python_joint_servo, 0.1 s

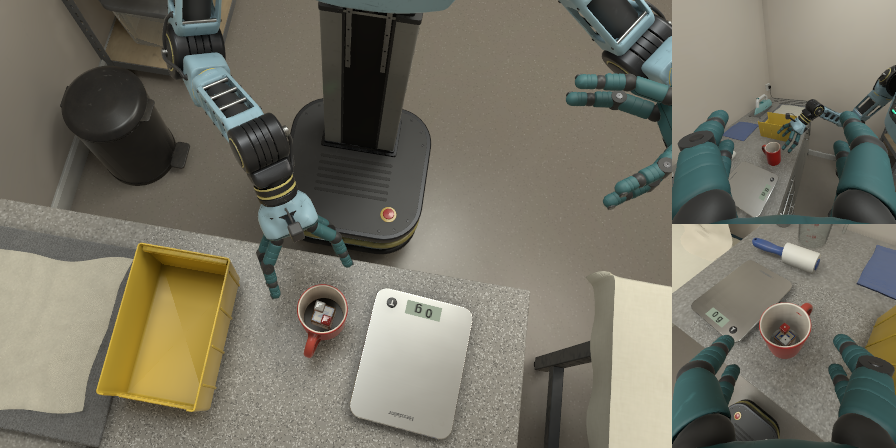R joints 19 11 -34 113 -164 78 -83, 518 -9 128, 58 39 -72, 56 -83 0, 103, tips 19 -60 131, 19 60 131, -19 60 131, -19 -60 131. L joints 5 46 42 113 -50 89 -132, 384 313 432, 36 -93 -7, -93 -35 -5, 112, tips 19 66 131, 19 -66 131, -19 -66 131, -19 66 131. Torso joints 822. Camera 726 76 1057, -30 -6 -95, -18 98 0
right.servo_j([0.328, 0.188, -0.588, 1.977, -2.854, 1.357, -1.443])
right.gripper.move(0.103)
right.move_thumb(0.019, -0.060, 0.131)
right.move_index(0.019, 0.060, 0.131)
right.move_middle(-0.019, 0.060, 0.131)
right.move_ring(-0.019, -0.060, 0.131)
left.servo_j([0.086, 0.804, 0.738, 1.969, -0.874, 1.545, -2.305])
left.gripper.move(0.112)
left.move_thumb(0.019, 0.066, 0.131)
left.move_index(0.019, -0.066, 0.131)
left.move_middle(-0.019, -0.066, 0.131)
left.move_ring(-0.019, 0.066, 0.131)
torso.move(0.822)

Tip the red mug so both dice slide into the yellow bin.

right.servo_j([0.333, 0.186, -0.587, 1.972, -2.850, 1.360, -1.445])
right.gripper.move(0.104)
right.move_thumb(0.019, -0.060, 0.132)
left.servo_j([0.086, 0.804, 0.738, 1.968, -0.874, 1.545, -2.305])
